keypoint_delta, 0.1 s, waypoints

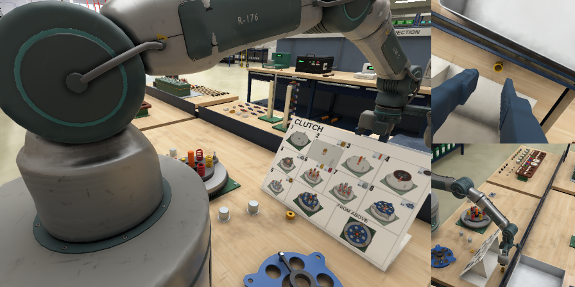R 487 347 614, -1 100 -1, 70 0 -72, 40. Base. Camera 494, 0 42 91, 100 1 0

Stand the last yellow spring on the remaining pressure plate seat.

R499564500501500501502500502 B500499500
